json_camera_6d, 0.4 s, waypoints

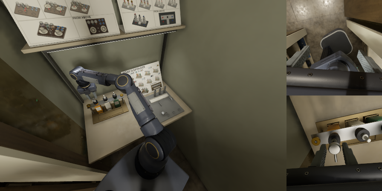R -397 14 749, 0 67 75, 95 -22 20, 36. L -411 419 147, 0 66 75, -19 -74 65, 110. Base. Head -45 48. Camera 779, 0 -66 -75
{"right": {"position": [-0.397, 0.014, 0.749], "rotation": [-0.303, -0.712, 0.634, 0.953, -0.223, 0.204], "gripper": 0.036}, "left": {"position": [-0.411, 0.419, 0.147], "rotation": [-0.983, 0.140, -0.122, -0.186, -0.736, 0.651], "gripper": 0.110}, "base": [0.000, 0.000, 0.000], "head": [-0.793, 0.843]}

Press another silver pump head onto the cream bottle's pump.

{"right": {"position": [-0.397, 0.009, 0.744], "rotation": [-0.303, -0.713, 0.633, 0.953, -0.223, 0.205], "gripper": 0.040}, "left": {"position": [-0.411, 0.419, 0.148], "rotation": [-0.983, 0.140, -0.122, -0.186, -0.736, 0.651], "gripper": 0.110}, "base": [0.000, 0.000, 0.000], "head": [-0.792, 0.843]}
